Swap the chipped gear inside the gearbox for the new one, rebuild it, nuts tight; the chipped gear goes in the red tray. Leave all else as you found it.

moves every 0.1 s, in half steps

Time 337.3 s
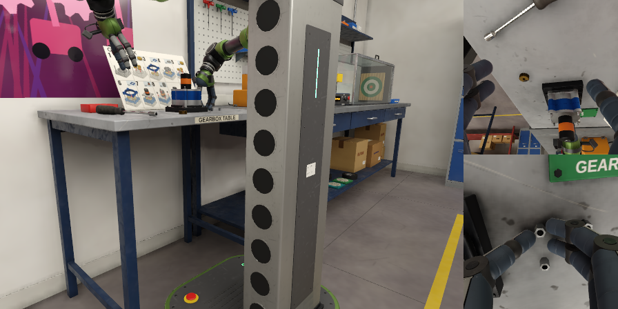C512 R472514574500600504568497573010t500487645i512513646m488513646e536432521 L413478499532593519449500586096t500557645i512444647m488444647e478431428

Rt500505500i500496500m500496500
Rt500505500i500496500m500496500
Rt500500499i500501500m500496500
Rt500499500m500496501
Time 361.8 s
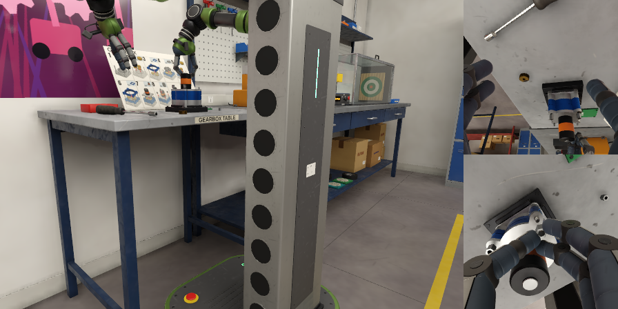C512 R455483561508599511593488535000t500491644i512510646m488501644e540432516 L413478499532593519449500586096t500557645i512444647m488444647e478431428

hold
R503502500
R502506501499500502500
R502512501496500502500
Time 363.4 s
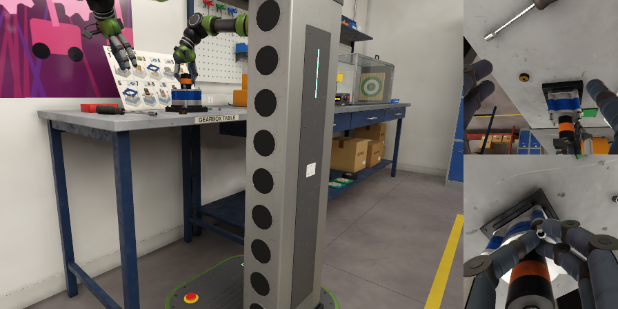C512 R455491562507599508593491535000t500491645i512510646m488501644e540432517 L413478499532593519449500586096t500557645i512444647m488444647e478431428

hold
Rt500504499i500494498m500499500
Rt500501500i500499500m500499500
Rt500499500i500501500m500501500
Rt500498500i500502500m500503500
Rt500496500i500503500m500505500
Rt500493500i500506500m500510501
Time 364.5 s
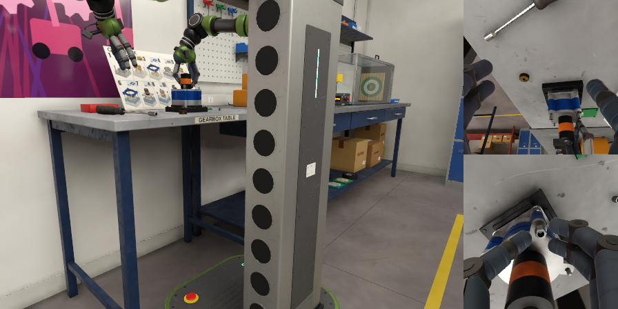C512 R455491562507599508593491535017t500482645i512517647m488515646e540432517 L413478499532593519449500586096t500557645i512444647m488444647e478431428

R501494498
R503484500
R510474503500498500500m500501500
R530468511501494498500
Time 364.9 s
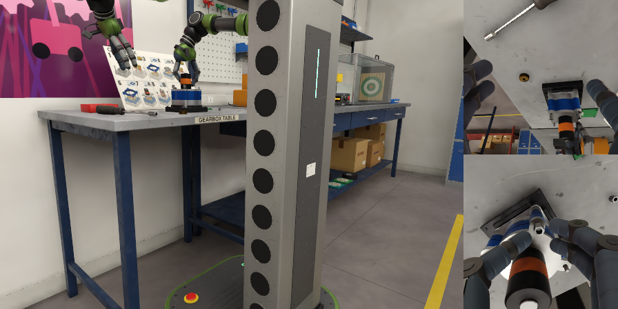C512 R455488562507599508593491536017t500482645i512517647m488516646e540432516 L413478499532593519449500586096t500557645i512444647m488444647e478431428

R558472520503488500500
R588480531503482500500
R610490538503480500500
R622498542503478500500
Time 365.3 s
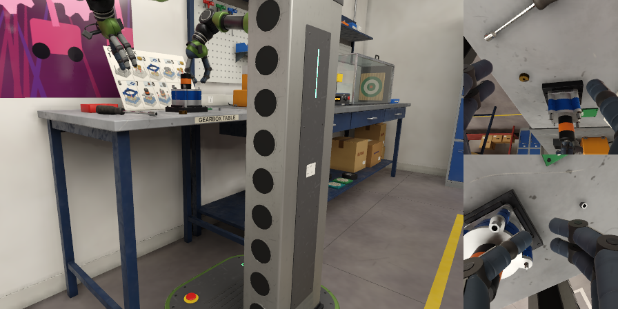C512 R469485567506599510589490544018t500482645i512517647m488517646e545432513 L413478499532593519449500586096t500557645i512444647m488444647e478431428

R621510544504478498500
R613530541504478498500
R591556533504482498500
R558586520
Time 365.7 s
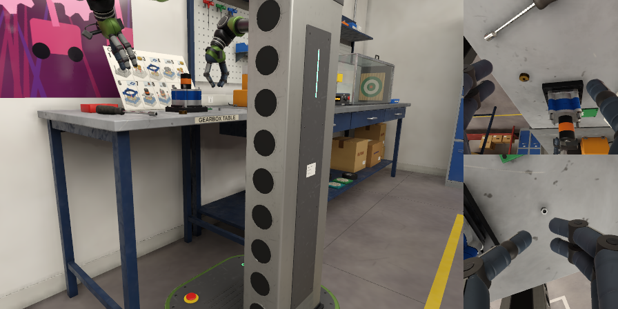C512 R486491574505599512584490554018t500482645i512517647m488517646e548432506 L413478499532593519449500586096t500557645i512444647m488444647e478431428

R529604508501494498500
R510600500
R503580500
R501548498
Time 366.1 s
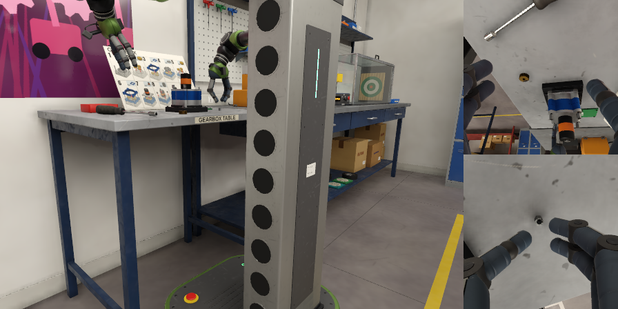C512 R488506575505599512583489555018t500482645i512517647m488517646e547432507 L413478499532593519449500586096t500557645i512444647m488444647e478431428

hold
hold
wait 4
R500498500
hold
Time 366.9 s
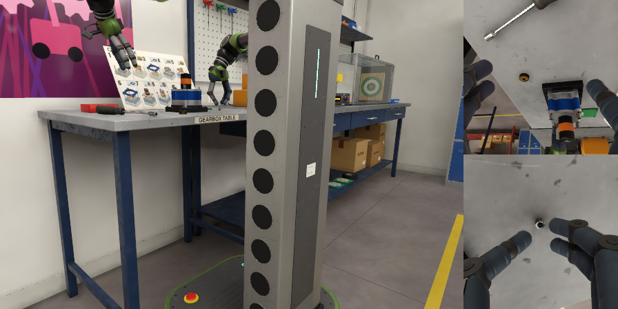C512 R488508575505599512583489555018t500482645i512517647m488517646e547432507 L413478499532593519449500586096t500557645i512444647m488444647e478431428

hold
hold
R503506500495508503500
R503514500488514506500
R506520499484518508500
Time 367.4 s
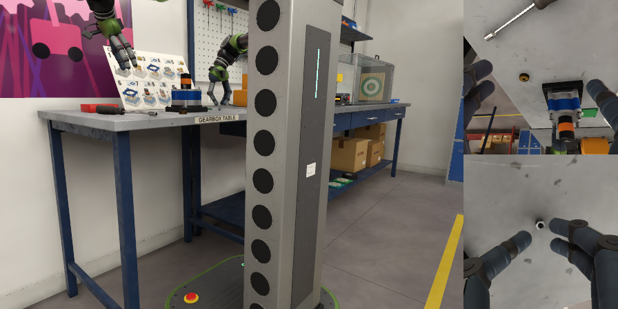C512 R488509575504599510584491553018t500482645i512517647m488517646e546432508 L413478499532593519449500586096t500557645i512444647m488444647e478431428

R506522499487516507500
R506524499491512505500
R503522500
R501516498
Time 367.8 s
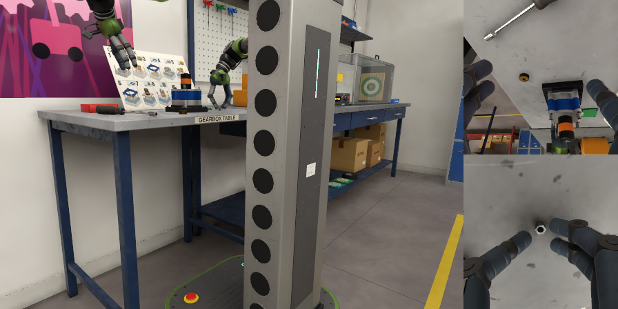C512 R489513575501600503588497547018t500482645i512517647m488517646e545432509 L413478499532593519449500586096t500557645i512444647m488444647e478431428

R501508498500500500500
hold
hold
hold
Rt500504500i500495500m500495500
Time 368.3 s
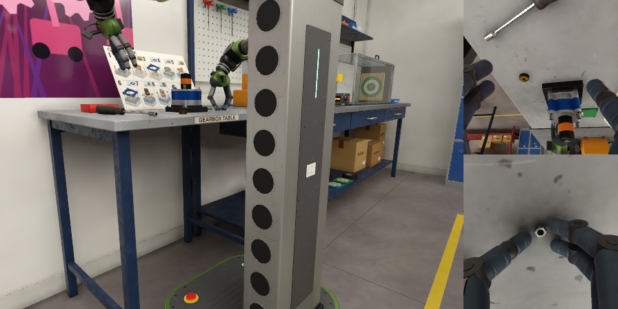C512 R489514575502600503588497547017t500482645i512517647m488517646e544432510 L413478499532593519449500586096t500557645i512444647m488444647e478431428

hold
Rt500504500i500495500
Rt500504500i500495500m500495500
Rt500504500i500495500m500495500
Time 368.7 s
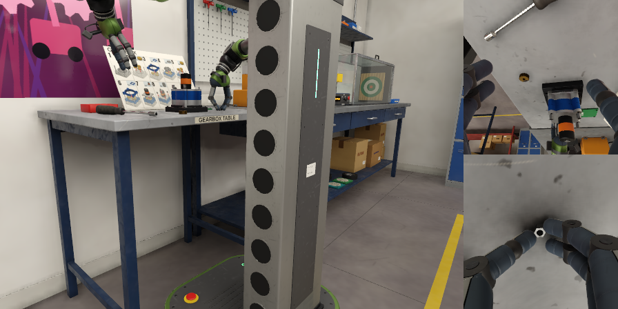C512 R489514575502600503588497547006t500487645i512511647m488511647e544432510 L413478499532593519449500586096t500557645i512444647m488444647e478431428

Rt500504500i500495500m500495500
Rt500499500i500499500m500495500
Rt500501500i500498499m500499500
Rt500505497i500494497m500497498
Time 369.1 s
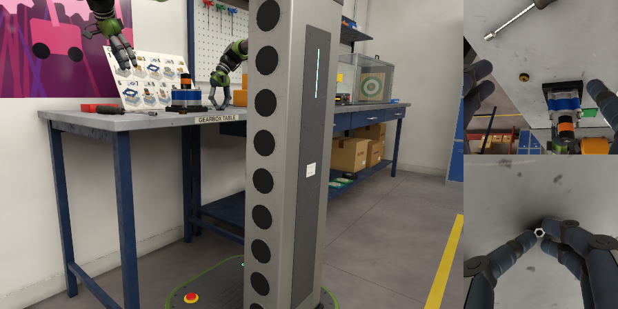C512 R489514575502600503588497547003t500488646i512510647m488507647e544432510 L413478499532593519449500586096t500557645i512444647m488444647e478431428

Rt500510496i500492497m500495497
R501494498t500511495i500491496m500494497
R501484498t500509496m500496498
R501472498t500507497i500489495
